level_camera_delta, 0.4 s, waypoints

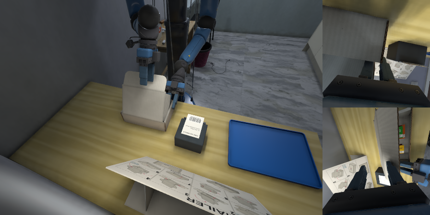R -87 382 494, -14 91 -39, 30 42 86, 55. L 4 553 501, -30 41 -86, 95 0 -33, 22. Base. Camera 635, -6 75 66, 100 7 0

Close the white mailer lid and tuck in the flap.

R506507511503500499499 L500500500500500500485 B500500500
